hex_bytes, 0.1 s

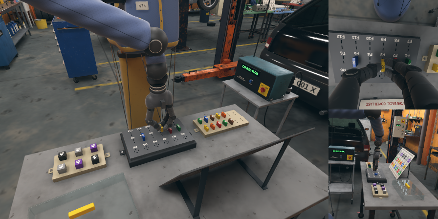R -10 526 636, 6 100 2, 93 -6 37, 2, tips 0 -13 176, 15 11 178, -15 11 178. Base. Camera 620, 0 57 82, 100 0 0

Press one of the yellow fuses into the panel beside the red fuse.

7FC7FE8177FF80081CFFF800800800800800800800800800800800800
